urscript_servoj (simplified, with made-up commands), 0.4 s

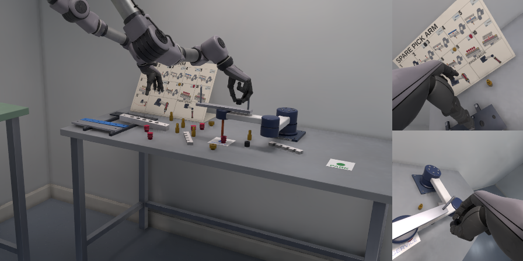R joints -5 38 87 4 -66 68, 420 -598 204, 0 -1 -100, 50 -87 1, 13, tips 15 33 124, 22 60 125, 5 62 125, -12 43 56, -28 40 51. L joints 49 -23 15 139 35 -139, 615 -92 141, 0 0 -100, -100 0 0, 96, tips 15 12 123, 26 -105 124, 5 -106 125, -16 -106 122, -40 -102 103. Torso joints 634. Base. Camera -1161 -1203 564, 86 43 -28, 45 -89 3
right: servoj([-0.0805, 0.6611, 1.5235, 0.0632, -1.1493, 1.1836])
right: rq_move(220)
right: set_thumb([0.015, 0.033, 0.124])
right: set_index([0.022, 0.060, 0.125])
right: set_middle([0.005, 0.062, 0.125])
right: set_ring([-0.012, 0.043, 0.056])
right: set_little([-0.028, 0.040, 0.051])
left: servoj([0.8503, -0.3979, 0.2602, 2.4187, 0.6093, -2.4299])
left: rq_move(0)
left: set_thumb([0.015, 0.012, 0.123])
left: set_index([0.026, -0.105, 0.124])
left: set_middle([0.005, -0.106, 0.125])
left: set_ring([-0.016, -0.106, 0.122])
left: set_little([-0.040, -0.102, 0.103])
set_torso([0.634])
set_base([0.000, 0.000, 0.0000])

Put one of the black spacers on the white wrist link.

right: servoj([0.0706, 0.7175, 1.5438, 0.1486, -1.2969, 1.0951])
right: rq_move(255)
right: set_thumb([0.016, 0.044, 0.121])
right: set_index([0.022, 0.056, 0.124])
right: set_middle([0.005, 0.055, 0.122])
right: set_little([-0.027, 0.040, 0.051])
left: servoj([0.8655, -0.3980, 0.2321, 2.4083, 0.6003, -2.4109])
